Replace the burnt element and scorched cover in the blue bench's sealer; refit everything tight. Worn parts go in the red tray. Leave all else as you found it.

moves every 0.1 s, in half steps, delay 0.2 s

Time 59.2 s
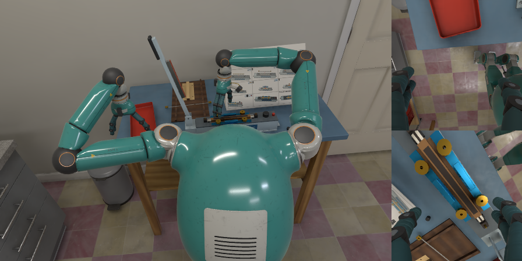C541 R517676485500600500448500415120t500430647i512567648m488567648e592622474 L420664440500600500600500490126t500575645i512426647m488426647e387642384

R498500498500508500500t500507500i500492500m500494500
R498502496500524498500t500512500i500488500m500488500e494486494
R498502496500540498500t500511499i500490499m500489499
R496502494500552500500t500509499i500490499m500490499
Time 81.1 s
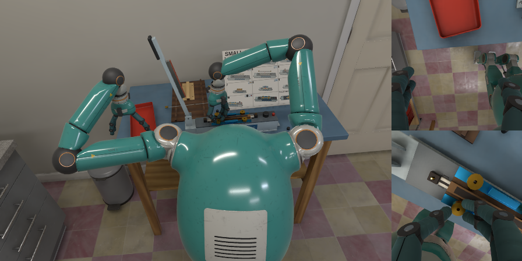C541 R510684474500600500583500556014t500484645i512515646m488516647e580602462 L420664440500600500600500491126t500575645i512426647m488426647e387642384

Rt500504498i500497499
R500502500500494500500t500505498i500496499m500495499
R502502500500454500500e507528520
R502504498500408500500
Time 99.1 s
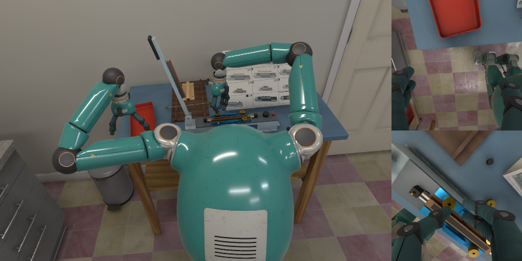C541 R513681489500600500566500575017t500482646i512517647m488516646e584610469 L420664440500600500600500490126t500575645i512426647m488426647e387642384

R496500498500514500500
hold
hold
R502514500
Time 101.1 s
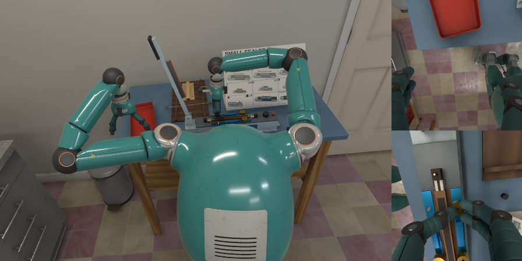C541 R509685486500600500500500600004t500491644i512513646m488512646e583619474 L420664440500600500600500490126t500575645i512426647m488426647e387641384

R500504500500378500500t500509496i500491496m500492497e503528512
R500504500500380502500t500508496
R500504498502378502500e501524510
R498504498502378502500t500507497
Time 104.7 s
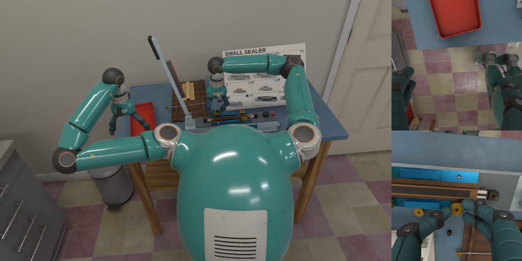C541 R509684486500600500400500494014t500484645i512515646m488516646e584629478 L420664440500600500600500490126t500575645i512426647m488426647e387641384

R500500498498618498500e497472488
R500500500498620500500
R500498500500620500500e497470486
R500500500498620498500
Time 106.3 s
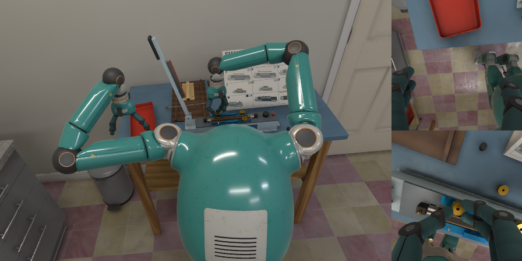C541 R509685486500600500591500543010t500487645i512514646m488514646e580609468 L420664440500600500600500490126t500575645i512426647m488426647e387641384

R500504500500406500500t500503499i500497499m500496499e507524516
R500504500500384502500t500503499i500496499m500496499
R500504500502380502500t500503499m500495499
R498504500502378502500t500504498i500495498m500495498e507532518
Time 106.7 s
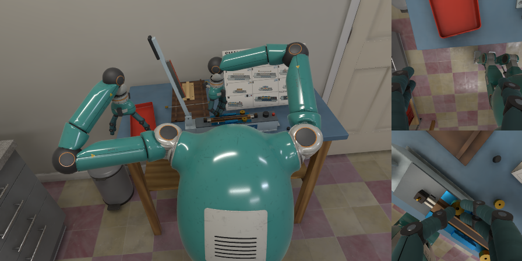C541 R510684486500600500563500578006t500490644i512513646m488512646e581611470 L420664440500600500600500490126t500575645i512426647m488426647e387641384

R498504500502378500500t500505498i500494498m500494498
R498504498502378500500t500506498
R498504498500378502500e505532516
R498504498500378502500
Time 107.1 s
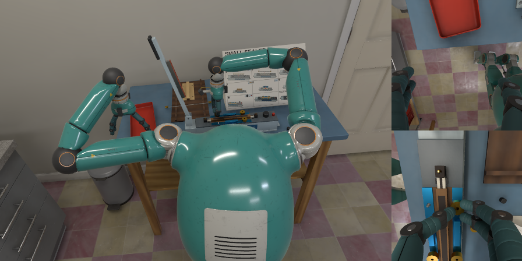C541 R510684486500600500490500599005t500490644i512513646m488512646e583618474 L420664440500600500600500490126t500575645i512426647m488426647e387642384

R498506498500378502500e503528512
R498506498500378500500
R498506498500376500500
R498506498500378502500e501526510
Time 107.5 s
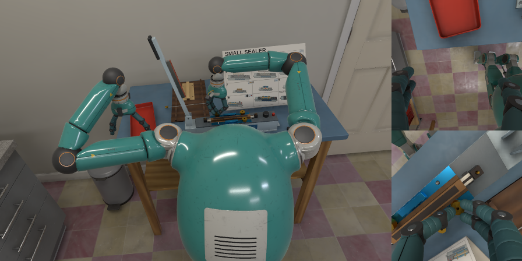C541 R510684487500600500416500555005t500490644i512513646m488512646e584624476 L420664440500600500600500490126t500575645i512426647m488426647e387641384

R498506498500378502500
R498506498502378502500
R498506498500378500500e501526508
R500506498500378500500
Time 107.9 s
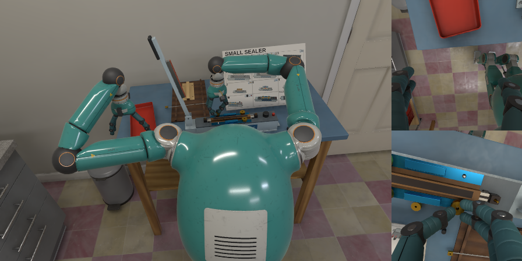C541 R509684487500600500409500459005t500490644i512513646m488512646e584629478 L420664440500600500600500491126t500575645i512426647m488426647e387641384

R500506498500378500500 L500500500
R500508498500378502500e497526508
R500508498500380502500e496522506
R500508498500380500500e498518504
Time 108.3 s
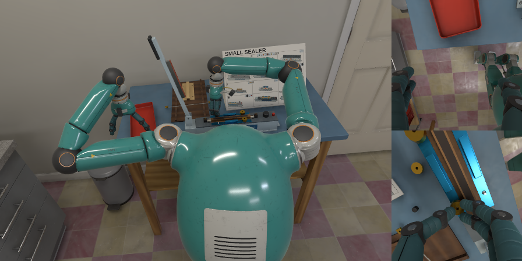C541 R509684487500600500475500403005t500490644i512513646m488512646e583635480 L420664440500600500600500490126t500575645i512426647m488426647e387642384

R498508498500378500500e492524507
R498508498500378500500e494524506
R498508500500386502500e496520504
R498508500500428502500
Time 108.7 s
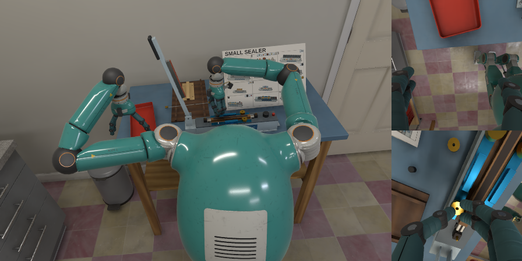C541 R509684487500600500550500413005t500489644i512513646m488511646e583638481 L420664440500600500600500490126t500575645i512426647m488426647e387642384

R498508500500472500500
hold
hold
R498504500t500506497m500494497
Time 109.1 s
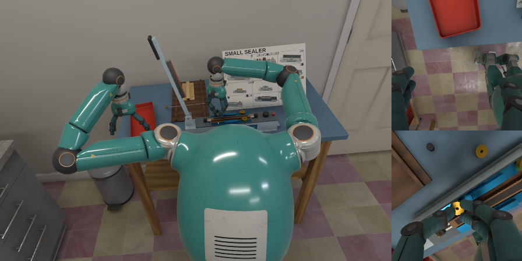C541 R509684486500600500587500451005t500490644i512513646m488511646e582641482 L420664440500600500600500491126t500575645i512426647m488426647e387642384

R498500500500508500500t500502498i500497498m500497498
R500500500500548500500t500495501i500502500m500503500
R500500500498592500500t500491502i500506501m500507501
R500498502498614500500t500490502i500507501m500508501e502482496
R502500502498620498500t500492502i500505501m500505501
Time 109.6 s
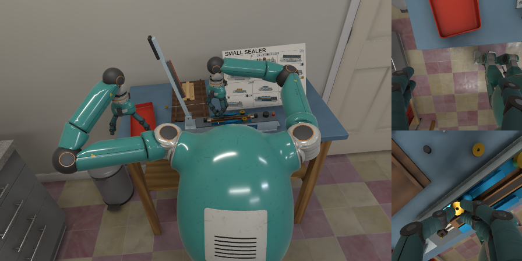C541 R509684486500600500579500439006t500489643i512513645m488512646e582640482 L420664440500600500600500490126t500575645i512426647m488426647e387642384

R502500500500620498500t500497500
R502500500500620498500t500501500m500499500e508478493
R502498500498618500500t500505499i500497500m500497499
R502498500498620500500t500503500i500498500m500498500e504478494
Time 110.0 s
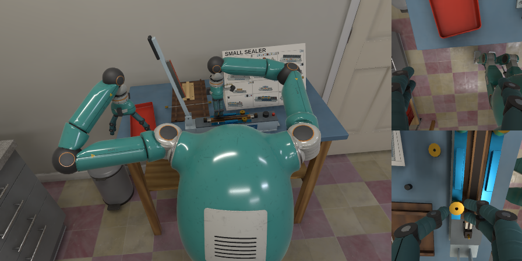C541 R509684487500600500504500400022t500479646i512519647m488519647e583637481 L420664440500600500600500491126t500575645i512426647m488426647e387642384

R500500500498620498500t500504499i500497499m500496499
R500500500498620498500t500499500i500499500m500499500e503476492
R500502500498618498500t500499500m500501500
R502500498500618498500m500501500e501472490
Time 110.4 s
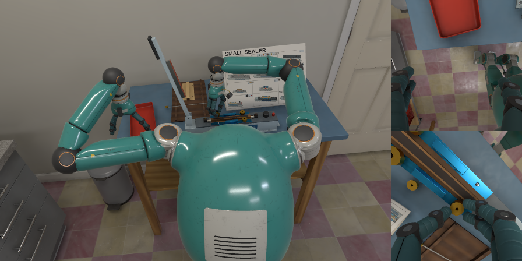C541 R509684487500600500425500434016t500483645i512517646m488516646e584632479 L420664440500600500600500490126t500575645i512426647m488426647e387641384

R500498498500620500500
R500498498500620500500e501470488
R500502498498618498500
R500500500498618500500
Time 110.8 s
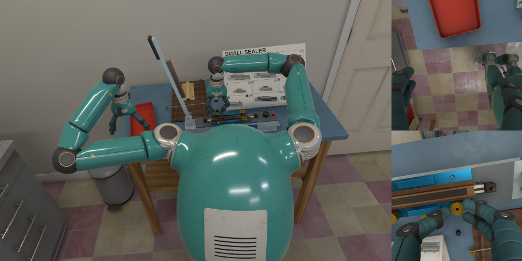C541 R509684486500600500401500517017t500482645i512517647m488516646e584626477 L420664440500600500600500490126t500575645i512426647m488426647e387641384

R498500500498620500500e497470486
R500500500498620498500
R498498500498620498500
R498500500498620500500e495470484
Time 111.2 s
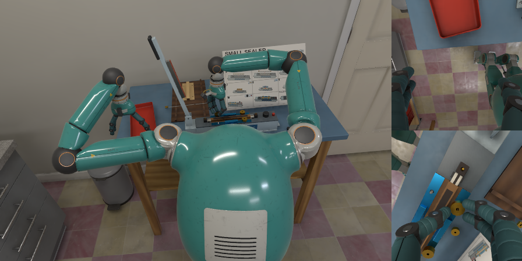C541 R509684486500600500450500587017t500482645i512517647m488516646e584621475 L420664440500600500600500491126t500575645i512426647m488426647e387642384

R500500500500620500500
R500498500500618500500
R498500500498618500500e489468481
R498500502498612498500
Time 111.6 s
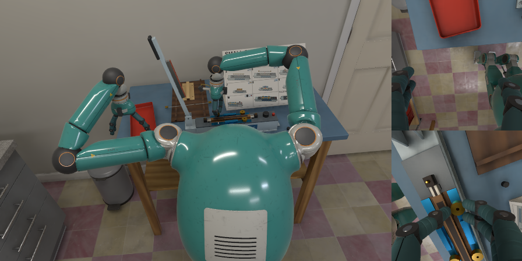C541 R509684486500600500526500597017t500482645i512517647m488516646e582614471 L420664440500600500600500490126t500575645i512426647m488426647e387641384

R500502500498570498500t500503499i500497499m500498499
R500506500500526500500t500502500i500497500m500497500
R500506500t500504500i500496500m500496500
Rt500502500i500498500m500499500
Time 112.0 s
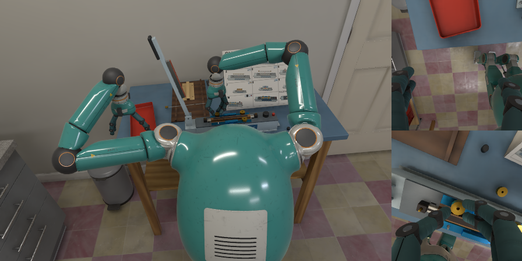C541 R509684486501600500590500544016t500483645i512516646m488516646e580608468 L420664440500600500600500490126t500575645i512426647m488426647e387641384

Rt500504499i500497499m500498499
R500502500500490500500
R500502500500450500500t500504499i500496499m500496499
R502502498500406500500e509524515
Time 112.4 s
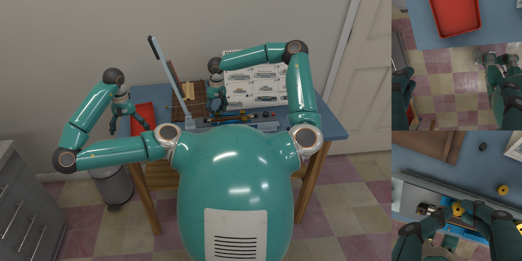C541 R509685486500600500590500543010t500486645i512514646m488514646e580609468 L420664440500600500600500490126t500575645i512426647m488426647e387641384

R500502500502384502500t500503499i500496499
R500504500502380502500t500504498i500495498m500496499
R500504500500380502500t500504498i500494498e507532518
R500504500500380500500t500504498m500495498
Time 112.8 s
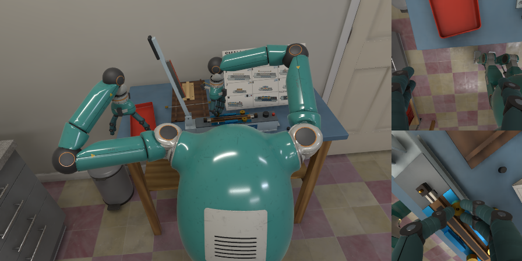C541 R509684486500600500543500590007t500488644i512513646m488512646e582613471 L420664440500600500600500490126t500575645i512426647m488426647e387641384

R500504498502380500500t500504499i500493498
R500504498502378502500t500505498m500494498e505528514
R500504498500378502500i500493497
R498504498500378500500
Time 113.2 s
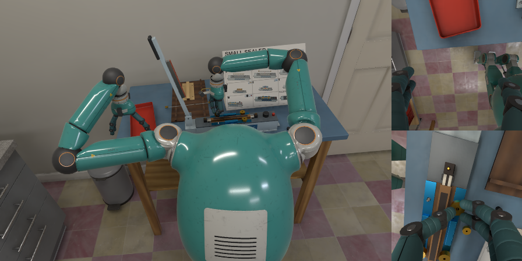C541 R510684486500600500468500595005t500490643i512513646m488512646e584620474 L420664440500600500600500491126t500575645i512426647m488426647e387642384

R498504498500380500500e497528512
R498504498500378502500
R500506498500378502500e499526510
R500506498500380502500
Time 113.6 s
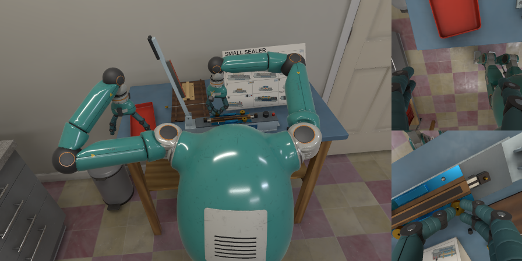C541 R509684487500600500406500535005t500490643i512513646m488512646e584626477 L420664440500600500600500490126t500575645i512426647m488426647e387641384

R498506498502380502500
R498506498502378500500e495524508
R500506498500378500500
R500506498500378500500e497526508
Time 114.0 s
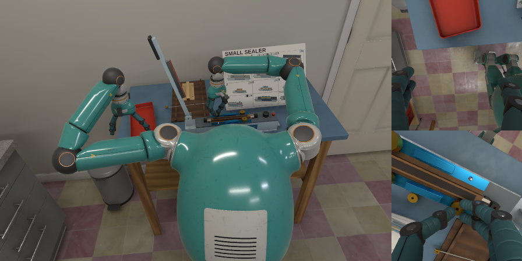C541 R509684487500600501420500440005t500490643i512512646m488511646e584631479 L420664440500600500600500490126t500575645i512426647m488426647e387641384

R500506498500380502500
R500506498500380502500e494522506
R498506500500380500500
R498506500500378500500e492518505
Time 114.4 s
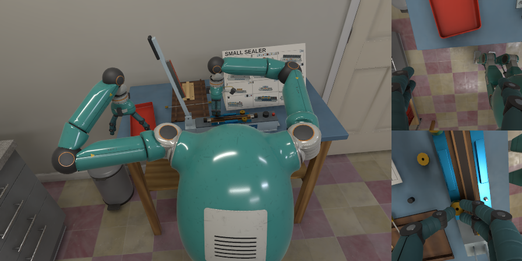C541 R509684487500600501497501400005t500490643i512512646m488511646e583636481 L420664440500600500600500490126t500575645i512426647m488426647e387641384

R498506500500378500500
R498506498500388500500
R498506500500430502500
R498506500500472502500
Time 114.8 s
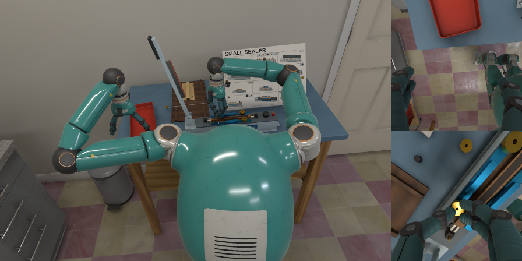C541 R509684487500600500576500435005t500490643i512512646m488511646e582640481 L420664440500600500600500491126t500575645i512426647m488426647e387642384

R498506500500494500500
hold
Rm500495498
R498502500t500501500i500497499m500498499
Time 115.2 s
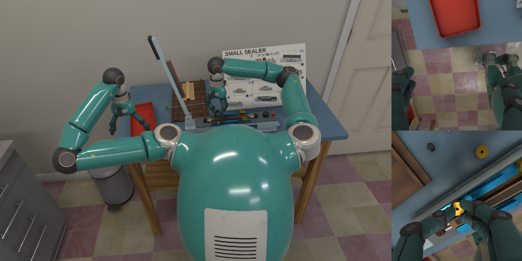C541 R509684487500600501588500452005t500490643i512512646m488511646e582641482 L420664440500600500600500490126t500575645i512426647m488426647e387642384

R498498500498508500500t500495501i500502500m500504500
R498498500498550500500t500490503i500507501m500508501e500482496
R500498500500594500500t500489503i500507501m500508501
R502498500500614498500t500494502i500506501
R502500500498618498500t500498500i500502500
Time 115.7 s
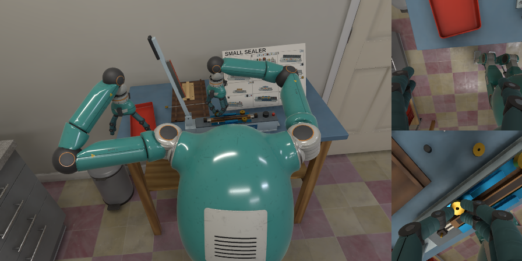C541 R508684487500600500579500439012t500486644i512515646m488514646e582640482 L420664440500600500600500490126t500575645i512426647m488426647e387641384

R500500502498620500500e504476494
R502500502500620500500t500502500i500499500m500499500
R502498500500620498500t500505499i500497499m500497499
R502500500498618498500t500502500i500498500m500498500
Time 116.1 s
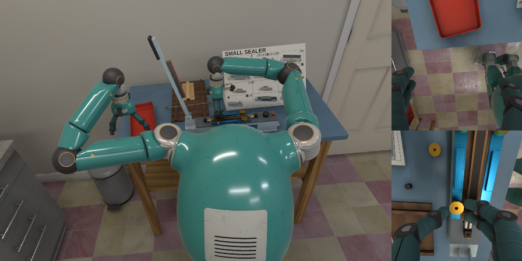C541 R509684487500600500505500400022t500480646i512519647m488520647e583636481 L420664440500600500600500490126t500575645i512426647m488426647e387641384

R502500500498620498500t500504498i500497499m500497499e505476492
R502500500498620500500t500499500i500499500m500499500
R500500498500620500500
R500500498498620498500e497472490
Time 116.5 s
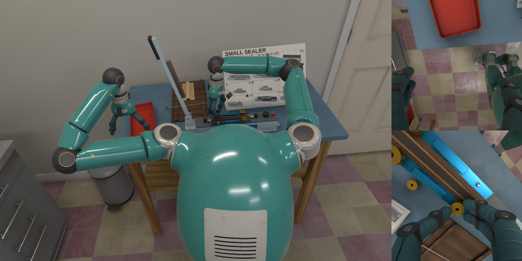C541 R509684487500600500425500433017t500483645i512517646m488517646e584631479 L420664440500600500600500491126t500575645i512426647m488426647e387641384

R500500498498620498500
R500498500498620500500
R500500500498620500500
R500500500498620498500e495468486
